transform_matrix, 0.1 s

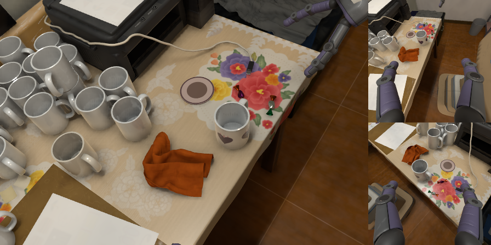R 310 -471 236, 61 41 -68, 52 -85 -5, 126, tips 0 -74 146, 0 74 147. L 275 -17 304, 18 -79 -59, -98 -16 -8, 126, tips 0 75 146, 0 -74 147. Camera 250 31 739, 34 -42 -84, -89 -43 -14
right matrix: 0.599 0.518 0.610 0.310 0.319 -0.854 0.411 -0.471 0.734 -0.052 -0.677 0.236; gripper: 0.126; thumb: 0.000 -0.074 0.146; index: 0.000 0.074 0.147
left matrix: 0.028 -0.984 0.175 0.275 -0.590 -0.158 -0.791 -0.017 0.807 -0.081 -0.585 0.304; gripper: 0.126; thumb: 0.000 0.075 0.146; index: 0.000 -0.074 0.147

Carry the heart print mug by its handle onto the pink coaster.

right matrix: 0.599 0.518 0.610 0.310 0.319 -0.854 0.411 -0.472 0.734 -0.052 -0.677 0.236; thumb: 0.000 -0.073 0.146; index: 0.000 0.073 0.147
left matrix: 0.028 -0.984 0.175 0.274 -0.590 -0.158 -0.791 -0.016 0.807 -0.081 -0.585 0.304
